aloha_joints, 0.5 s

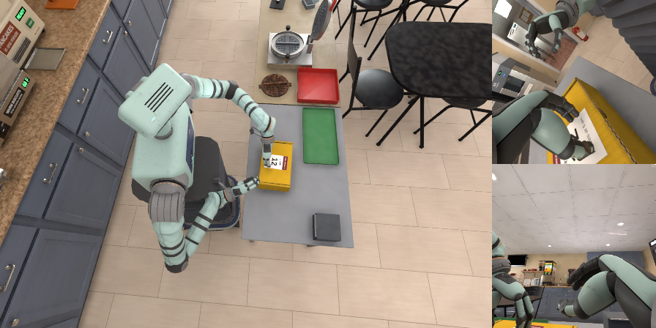R joints -5 38 -54 128 72 51 -52, 335 -78 181, 72 63 -29, 60 -36 72, 26, tips 13 20 105, 18 58 106, 4 59 105. L joints 40 37 -45 108 89 -77 -19, 412 46 103, 17 -3 -98, 9 100 -1, 42, tips 12 -12 104, 18 -65 105, 4 -67 105. Torso joints 265. Base. Camera 314 -406 1171, -1 38 -93, 100 -4 -3
[0.704, 0.648, -0.782, 1.886, 1.546, -1.348, -0.330, 0.52, 0.012, -0.012, 0.104, 0.018, -0.065, 0.105, 0.004, -0.067, 0.105, -0.084, 0.662, -0.935, 2.237, 1.264, 0.896, -0.902, 0.32, 0.013, 0.020, 0.105, 0.018, 0.058, 0.106, 0.004, 0.059, 0.105, 0.265, 0.000, 0.000, 0.000]

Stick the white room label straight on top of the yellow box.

[0.631, 0.985, -0.594, 2.131, 1.840, -1.396, -0.346, 0.52, 0.013, -0.012, 0.105, 0.018, -0.066, 0.105, 0.004, -0.067, 0.105, -0.085, 0.663, -0.936, 2.236, 1.262, 0.896, -0.900, 0.32, 0.013, 0.020, 0.105, 0.018, 0.058, 0.106, 0.004, 0.059, 0.105, 0.265, 0.000, 0.000, 0.000]
